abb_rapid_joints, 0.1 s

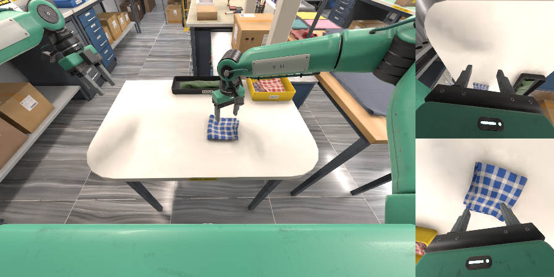R joints 107 23 -113 97 -77 74 44, 588 -77 54, 1 -3 -100, -42 91 -4, 72. L joints 105 58 -97 82 120 -93 108, 615 367 169, -13 -37 -92, 98 -16 -7, 59. Torso joints 527. Base. Head 0 52. Camera 130 2 490, 61 0 -79, 0 -100 0
T_ROB_R: MoveAbsJ [107.0,23.5,-112.9,96.7,-77.2,74.3,43.8], vmax, fine, tool0;
T_ROB_R: g_MoveTo 71.6;
T_ROB_L: MoveAbsJ [104.6,57.7,-97.3,82.4,119.9,-93.2,107.8], vmax, fine, tool0;
T_ROB_L: g_MoveTo 59.0;
Set_torso [526.5];
Set_base [0.0,0.0,0.0];
Set_head [0.0,52.0];

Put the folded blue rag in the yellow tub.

T_ROB_R: MoveAbsJ [107.3,22.5,-112.8,96.6,-76.7,74.4,47.5], vmax, fine, tool0;
T_ROB_R: g_MoveTo 66.5;
Set_base [0.0,0.1,0.0];
